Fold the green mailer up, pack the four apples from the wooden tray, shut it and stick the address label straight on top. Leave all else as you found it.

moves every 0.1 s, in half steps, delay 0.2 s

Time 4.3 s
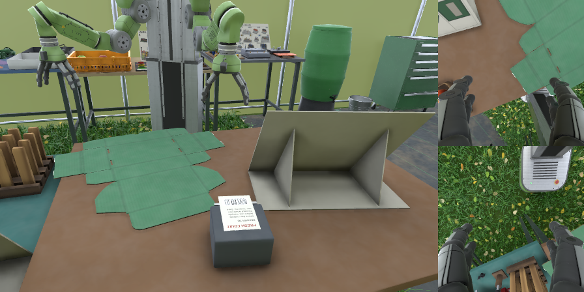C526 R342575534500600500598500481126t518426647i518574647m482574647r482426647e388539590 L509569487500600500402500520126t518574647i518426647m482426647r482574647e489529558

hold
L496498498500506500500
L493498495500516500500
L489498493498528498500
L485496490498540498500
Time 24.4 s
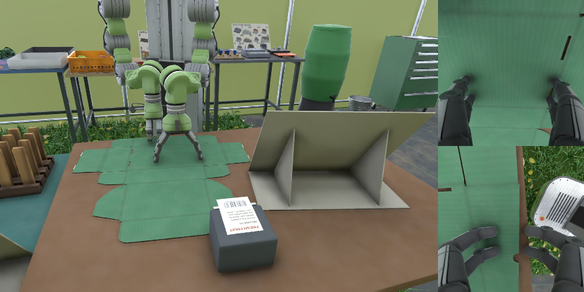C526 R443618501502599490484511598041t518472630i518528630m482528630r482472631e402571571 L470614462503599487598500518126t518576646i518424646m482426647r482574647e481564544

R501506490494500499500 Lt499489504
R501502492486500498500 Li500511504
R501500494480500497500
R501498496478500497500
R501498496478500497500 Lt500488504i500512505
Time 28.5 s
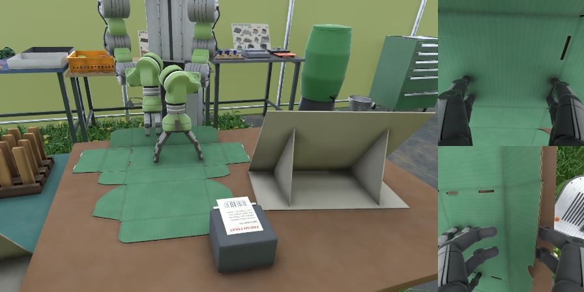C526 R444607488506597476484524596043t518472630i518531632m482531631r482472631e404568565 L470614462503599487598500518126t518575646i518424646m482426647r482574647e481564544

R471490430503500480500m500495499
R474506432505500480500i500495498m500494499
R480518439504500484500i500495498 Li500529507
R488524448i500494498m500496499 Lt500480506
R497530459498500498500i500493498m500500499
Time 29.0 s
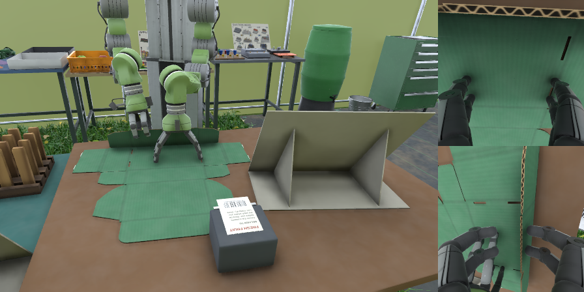C526 R438604472522596480488523597044t518472630i518531631m482528631r482472631e401565553 L470614462503599487598500518126t518575646i518424646m482426647r482574647e481564544

R504530470m500502500 Li500529506
R503528476i500492500 Lt500479505
Ri500489502 Lt501479505i500529506
Ri500487503m500501501 L502538502
Ri500485503 L502540500
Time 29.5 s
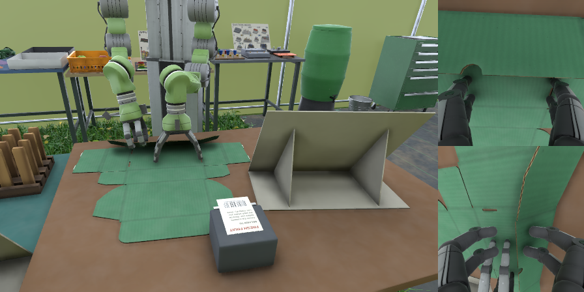C526 R438607466523595480489523597048t518472630i518536627m482528630r482472631e402564549 L470613462502599486598500518126t517575646i518426646m482426647r482574647e481564544

Ri500483503
Ri500482503 Li500528507
R501518492i500481503 Lt501479506
R498508498i500480503
R499496508i500481501
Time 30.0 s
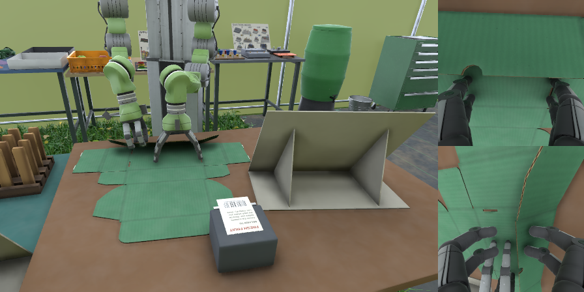C526 R437607466522595480490523597046t518472630i518533630m482529631r482472631e402564549 L470613462502599486598500517126t518575646i518426646m482426647r482574647e481564544

R500488516i500482500 Lt501479506
R498480528498498502500i500485498
R496468546499498510500i500492498 L501538504
R482454550507512509500i500499498 L501536504
R451438534524542501500i500503498
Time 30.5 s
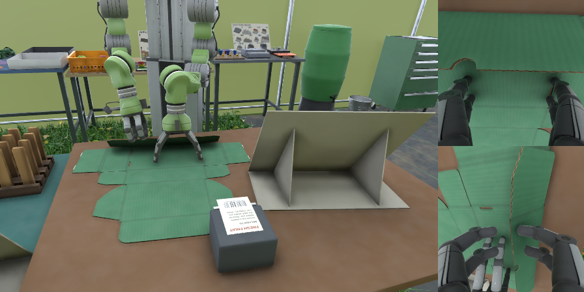C526 R436602473520596479488524596028t518472630i518516632m482529631r482472631e401565555 L470613462502599487599500516126t520575646i518426646m482426647r482574647e481564544

R427430519537566493500i500506499
R416424510544576489500i500509500 Lt499480505
R428438509537562491500i500510501
R461466503523534497500
hold
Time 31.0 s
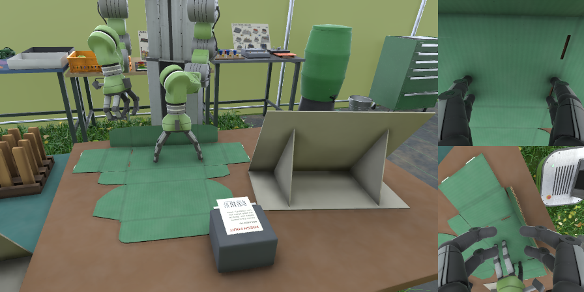C526 R420584480519598496537497593036t518472630i518524630m482529631r482472631e396550553 L470613462502599487599500517126t519575646i518426646m482426647r482574647e481564544

Li500528507
Ri500501500
R500502498500500500500
hold
hold
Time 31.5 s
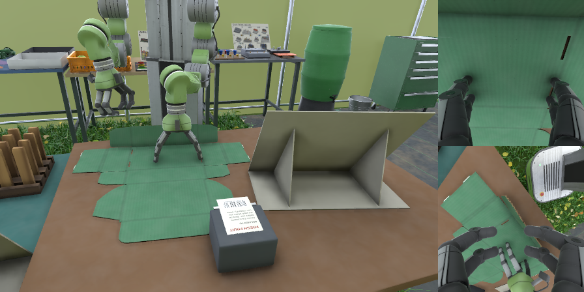C526 R419583481518598499542493591040t518472630i518528631m482529631r482472631e395548552 L470613462502599487599500517126t519575646i518426647m482426647r482574647e481564544

B501498502
R500502498500502500500 L501536504498502500500t499480506i500528507 B502497504
R500502500 B502496505
R500504502502502500500 L499536504500502500500 B503495506
R503504504502504500500 L501536504500502500500 B504494508
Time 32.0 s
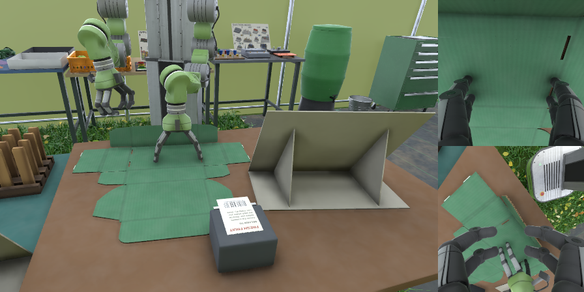C526 R418583481519598498542494591040t518472630i518528631m482529631r482472631e394548552 L470613462502599486599500517126t519575647i518426647m482426647r482574647e481564545

R501502504 L499536504500504498500 B504493509
R501502504500504500500 L499536504500504500500 B504492510
R501502506500504500500 L499536504498506500500 B505490512
R501502508500506500500 L499536504498506498500 B506489513
R501502508502506500500 L499536504500506500500 B506489514
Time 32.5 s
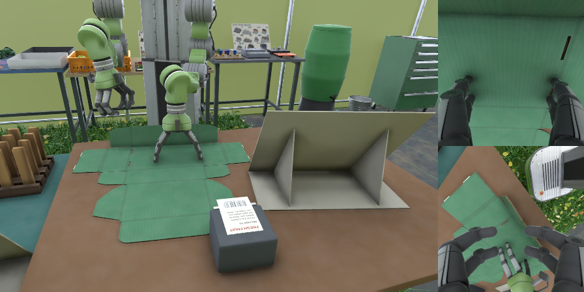C526 R418583481519598498542494591040t518472630i518528631m482529631r482472631e392548551 L470613462502599487599500517126t518575647i518427647m482426647r482574647e478564545

R503504508502506500500 L499536506500506500500t500481505i500527506 B507489515
R503504508500506500500 L499536506500506498500 B507488516
R503504510500506500500 L499536506500508500500 B508486517
R502502512502506500500 L499536506498508500500 B508486517
R502500512502508500500 L499536506498508500500 B508486518
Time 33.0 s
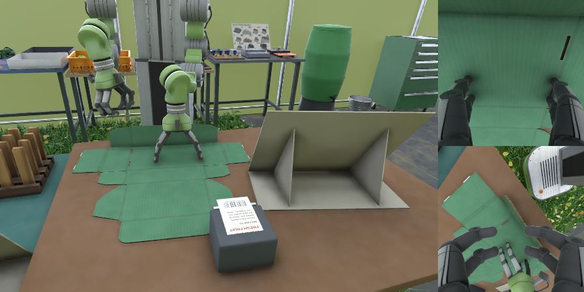C526 R418583481519598498542494591040t518472630i518528631m482529631r482472631e387549550 L470613462502599487599500517126t519575647i518426647m482426647r482574647e474564545

R502502512502508500500 L497536506500506500500 B508486518
R504502513500508500500 L499536506500508500500t499482505i500526506 B509485519
R504502513500508500500 L499536506500508500500 B509485519
R502504512502508500500e496508516 L497536506500508500500 B509484520
R502502512502508500500e496508516 L497536506500508500500 B508484520
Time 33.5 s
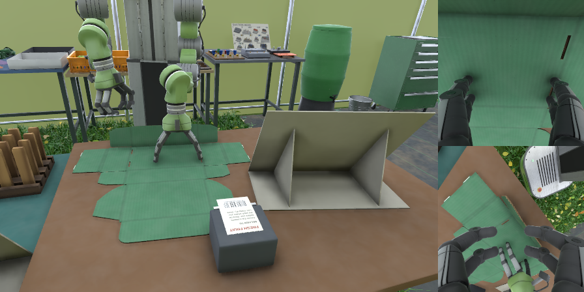C526 R418583481519598498542494590040t518472630i518528631m482529631r482472631e381550548 L470613462502599487599500517126t519574647i518426647m482426647r482574647e470565545

R502502512500508500500 L497536506498508500500 B509485519
R504502513500506500500 L497536506498508500500 B509485518
R504504513502506500500 L499536506500508500500 B508485518
R503502510502508500500 L498536504500508500500 B508485519
R503502510500508500500 L497536506500508500500 B508486518
